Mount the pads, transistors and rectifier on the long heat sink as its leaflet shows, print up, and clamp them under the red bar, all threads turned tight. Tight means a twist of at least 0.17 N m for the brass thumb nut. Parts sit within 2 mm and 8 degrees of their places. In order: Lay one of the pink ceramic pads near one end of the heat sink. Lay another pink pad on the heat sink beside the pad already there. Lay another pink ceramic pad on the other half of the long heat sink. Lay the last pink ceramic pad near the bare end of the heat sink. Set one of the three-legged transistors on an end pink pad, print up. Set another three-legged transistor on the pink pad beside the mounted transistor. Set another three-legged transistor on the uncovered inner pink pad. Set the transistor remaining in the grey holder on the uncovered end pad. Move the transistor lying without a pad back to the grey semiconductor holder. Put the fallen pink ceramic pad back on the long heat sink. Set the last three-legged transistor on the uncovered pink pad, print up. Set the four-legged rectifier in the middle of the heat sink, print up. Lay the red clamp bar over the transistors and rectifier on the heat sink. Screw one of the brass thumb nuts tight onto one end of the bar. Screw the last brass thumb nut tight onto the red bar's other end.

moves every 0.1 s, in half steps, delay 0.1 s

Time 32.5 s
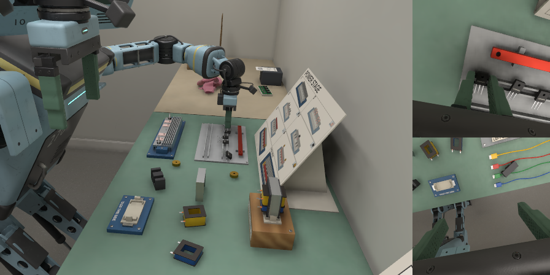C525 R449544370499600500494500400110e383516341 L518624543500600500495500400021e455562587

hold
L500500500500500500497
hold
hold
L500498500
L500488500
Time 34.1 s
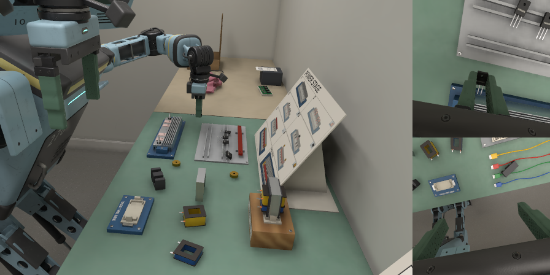C525 R449544370499600500494500400110e383516341 L488613539500600500494500400016e440558600

L400492486
L413504487
L434516492e474502515
L464524495
L487524499
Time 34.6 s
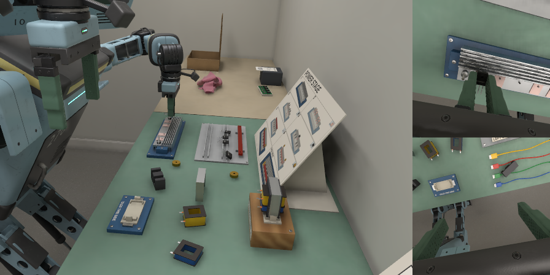C525 R449544370499600500494500400110e383516341 L464613536500600500493500400016e430559606

L497516499
hold
L500500500500502500500
hold
hold
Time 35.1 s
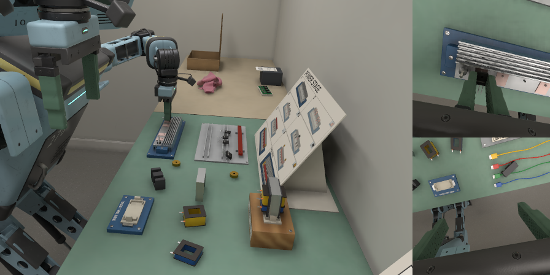C525 R449544370499600500494500400110e383516341 L462616536499600500493500400016e430560606

L503504501500498500500
L503508503
L501508502
L500506500
L500506500
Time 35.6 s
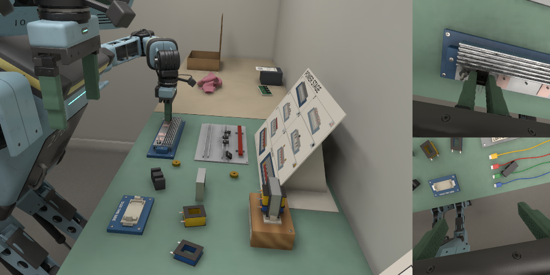C525 R449544370499600500494500400110e383516341 L462617536499600500493500400016e430561606

L500508500
L500506500
hold
L500502500
hold
hold
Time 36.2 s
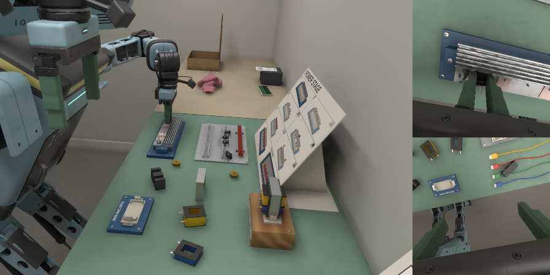C525 R449544370499600500494500400110e383516341 L462618536499600500493500400016e430561606

L500500500500500500504
hold
L500496500
L500484500
L508470499
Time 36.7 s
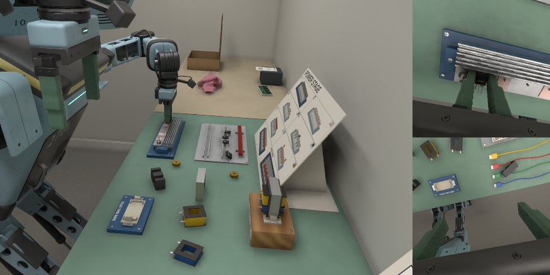C525 R449544370499600500494500400110e383516341 L462618536499600500493500400020e430561606

L522458496
L549464493500504500508
L577484489500506500500
L594502487500508500500e554486463
L600506486500508500500
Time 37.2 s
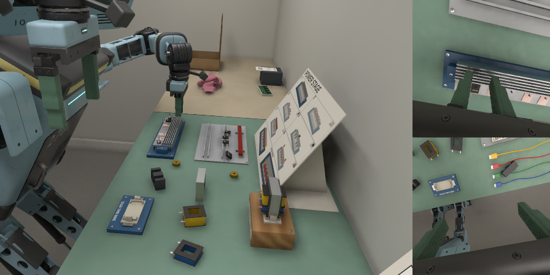C525 R449544370499600500494500400110e383516341 L475611534499600500490500400028e436558603

L600504486500508500500
L600506486499508498500
L600506486499506498500
L600508486501506497500e550496448
L592512487501508497500
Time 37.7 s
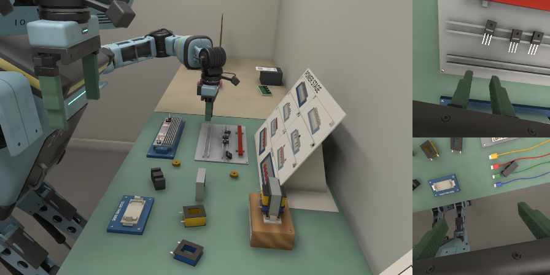C525 R449544370499600500494500400110e383516341 L503612531499600499484499401028e451557591

L580518490
L555524493500504500500
L526526496
L506520500
hold
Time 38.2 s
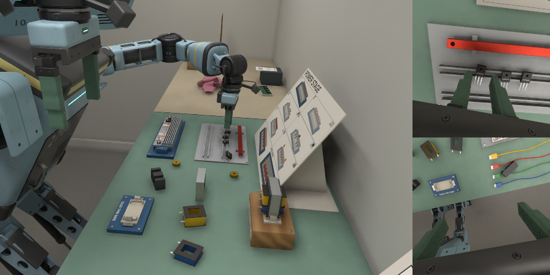C525 R449544370499600500494500400110e383516341 L518618528499600500480500402028e460559580

hold
hold
L500510500500500500497
L501520502500498500496
L501526502
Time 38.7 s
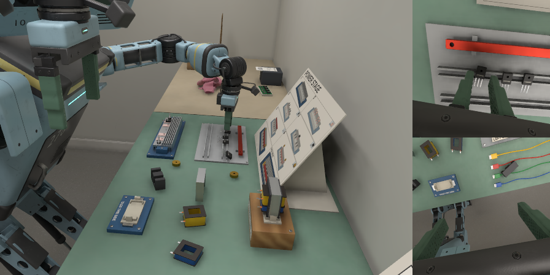C525 R449544370499600500494500400110e383516341 L517619529499600500480500402024e460560580

L500524500
L500514500
L500506500
hold
L500502500499500498497
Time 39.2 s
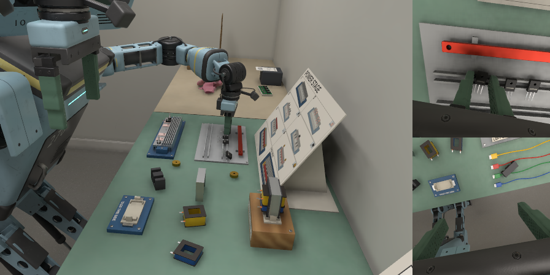C525 R449544370499600500494500400110e383516341 L517624529499600500480500402024e460562580

L500500500499500498496
hold
hold
hold
hold
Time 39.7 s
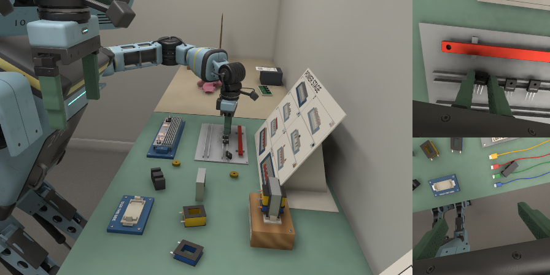C525 R449544370499600500494500400110e383516341 L517624529500600500480500402020e460562580

L500500500500500500497
hold
L500500500500500500497
hold
L500498500
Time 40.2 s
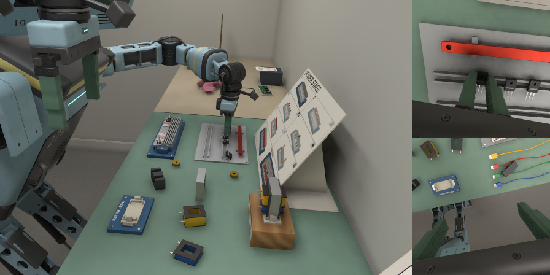C525 R449544370499600500494500400110e383516341 L517624529500600500480500402015e460562580

L500490500
L497478499
L480464499
L459458499501498502500
L433468499501496502500e473478534
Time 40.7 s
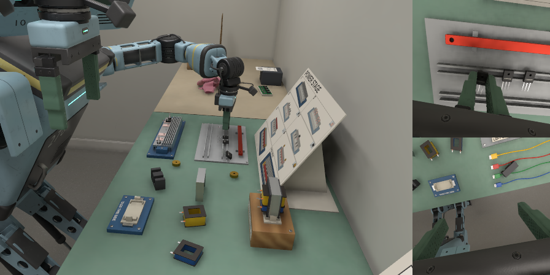C525 R449544370499600500494500400110e383516341 L515618529500600500481500402015e459560581

L411482497500494500500
L400488497500492500500
L400490497500492500500
L400490497501494502500
L400490497499494503500e459490533
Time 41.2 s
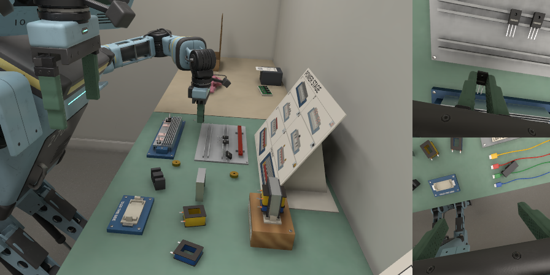C525 R449544370499600500494500400110e383516341 L490613528500600500487500401015e449557592

L400488497499494503500
L402490496501494502500
L414502495500494500500
L434516496
L463524500499498503500
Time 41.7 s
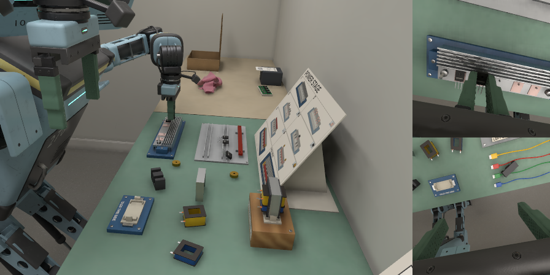C525 R449544370499600500494500400110e383516341 L465612527500600500492500400015e440557600

L487524501
L500516500
hold
hold
hold
L501504502500498500500
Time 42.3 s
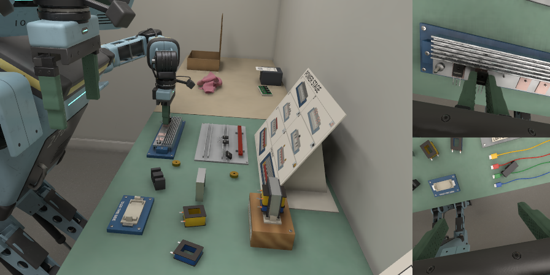C525 R449544370499600500494500400110e383516341 L462616527499600499492499400015e438559601

L501510504
L501510502
L500506500
L500506500
L500506500
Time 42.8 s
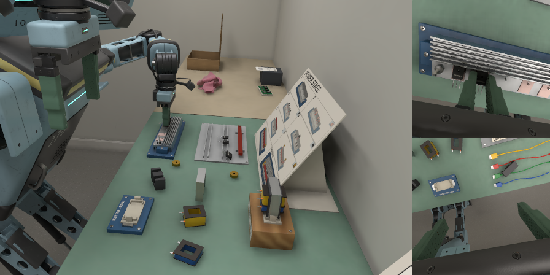C525 R449544370499600500494500400110e383516341 L462618528499600499493499400015e438560601

L500504500
L500504500
hold
hold
L500500500
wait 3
L500500500500500500504
hold
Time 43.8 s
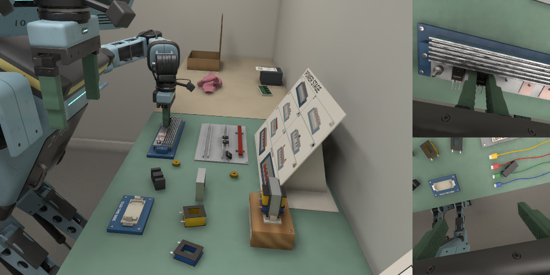C525 R449544370499600500494500400110e383516341 L462618528499600499493499400015e438560601

L500496500
L500482500
L510470498
L534462493
L560466489500500500509
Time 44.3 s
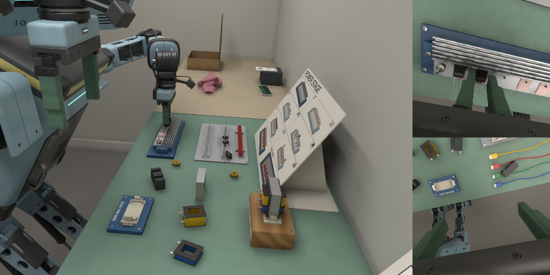C525 R449544370499600500494500400110e383516341 L463615528499600499493499400019e438559601

L588484482
L604502480e551490456
L612508479
L612506479
L610508478
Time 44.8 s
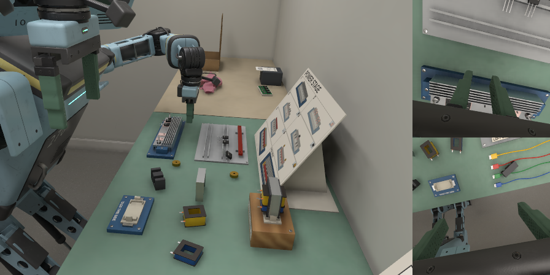C525 R449544370499600500494500400110e383516341 L486611523499600499493499400028e450556591

L608510479
L600514482e546500441
L578520486
L542526492501502497500
L514528499
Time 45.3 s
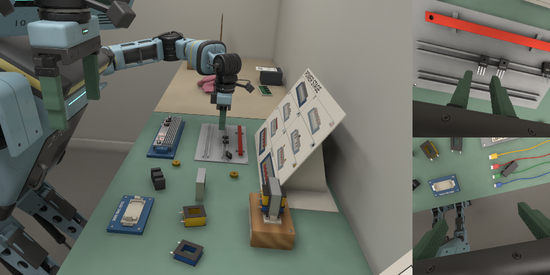C525 R449544370499600500494500400110e383516341 L513614518499600500493500400028e463557576

L503516501
hold
hold
L500510500500498500497
L501520502500498500496
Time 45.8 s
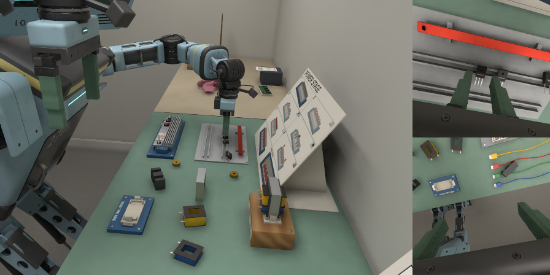C525 R449544370499600500494500400110e383516341 L515618517500600500492500400028e463559575

L501524502
L500522500500500500497
L500514500
L500506500
hold
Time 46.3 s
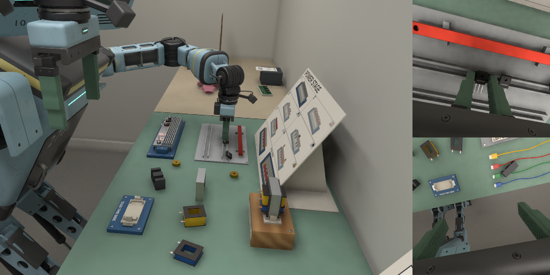C525 R449544370499600500494500400110e383516341 L515623517500600500493500400021e464562575

L500502500500500500497
hold
L500500500500500500497
hold
L500498500500500500497
